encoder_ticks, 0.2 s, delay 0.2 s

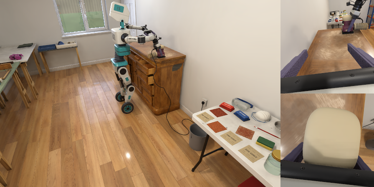R joints 118 76 -121 118 -100 68 42, 468 -359 977, 36 1 -93, 2 -100 0, 98. L joints 103 48 -115 69 -1 61 -93, 595 152 1123, 16 -94 -31, -99 -17 -1, 128. Torso joints 386. Base. Camera -571 -2288 1669, 30 80 -52, 93 -37 -4
3396,2917,676,3392,915,2824,2527,98,3224,2597,738,2828,2037,2746,993,128,386,0,0,2048

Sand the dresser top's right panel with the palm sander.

3383,2965,663,3435,890,2829,2528,88,3225,2593,737,2825,2037,2745,996,128,385,0,0,2048
